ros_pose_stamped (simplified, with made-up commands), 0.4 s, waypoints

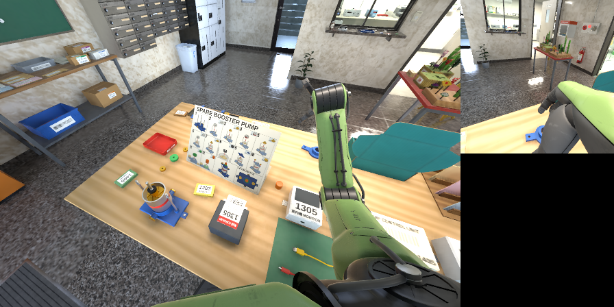R 597 -403 291, 48 7 -88, 26 -96 7, 52, tips 15 1 124, 15 92 126, 6 44 74, -10 40 66. Base. Head -8 48. Camera 128 -12 653, 66 -9 -74, -14 -99 0
pose: {position: {x: 0.5970, y: -0.4027, z: 0.2906}, orientation: {x: -0.959, y: -0.137, z: -0.248, w: 0.001}}
gripper: {position: 0.0518}
thumb: {thumb_x: 0.0152, thumb_y: 0.0013, thumb_z: 0.1241}
index: {index_x: 0.0150, index_y: 0.0925, index_z: 0.1256}
middle: {middle_x: 0.0059, middle_y: 0.0437, middle_z: 0.0742}
ring: {ring_x: -0.0097, ring_y: 0.0403, ring_z: 0.0660}
base: {forward: 0.0000, left: 0.0000, turn_left: 0.000}
head: {pan: -0.142, tilt: 0.838}

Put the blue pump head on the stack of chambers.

pose: {position: {x: 0.6196, y: -0.5171, z: 0.2032}, orientation: {x: -0.972, y: -0.031, z: -0.234, w: -0.005}}
gripper: {position: 0.0515}
thumb: {thumb_x: 0.0151, thumb_y: 0.0017, thumb_z: 0.1241}
index: {index_x: 0.0150, index_y: 0.0919, index_z: 0.1252}
middle: {middle_x: 0.0059, middle_y: 0.0437, middle_z: 0.0741}
ring: {ring_x: -0.0097, ring_y: 0.0405, ring_z: 0.0666}
head: {pan: -0.144, tilt: 0.840}
